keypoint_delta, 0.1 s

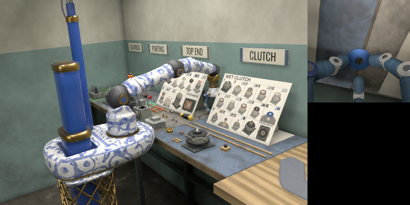R 328 551 1699, 0 100 -1, -28 1 96, 34, tips 0 -25 147, 22 13 147, -22 13 147. Base. Camera 580, -2 27 96, 100 8 0

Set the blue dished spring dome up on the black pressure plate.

R499507499501499496499500505t500500500i500500500m500500500 B500500500
